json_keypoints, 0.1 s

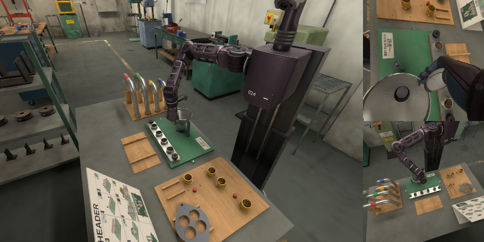R 259 -374 123, -50 -21 -84, 68 51 -53, 0, tips 14 33 104, 18 43 106, 5 43 105, -10 37 102, -24 40 92. Base. Camera 785 266 741, -53 -60 -60, -76 65 1
{"arm": {"points": [318.3, -349.1, 224.3, 252.1, -379.1, 128.3, 265.7, -368.9, 117.8], "thumb": [14.1, 33.3, 103.6], "index": [18.3, 42.8, 105.7], "middle": [5.4, 42.6, 104.9], "ring": [-9.7, 36.8, 101.8], "little": [-23.6, 39.6, 91.8]}, "base": [0.0, 0.0, 0.000]}

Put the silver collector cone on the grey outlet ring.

{"arm": {"points": [318.6, -348.5, 213.4, 251.9, -379.2, 118.0, 265.5, -369.1, 107.3], "thumb": [15.4, 63.8, 86.4], "index": [14.4, 19.3, 92.8], "middle": [4.2, 32.8, 99.8], "ring": [-9.3, 34.6, 100.7], "little": [-23.5, 39.6, 91.8]}}
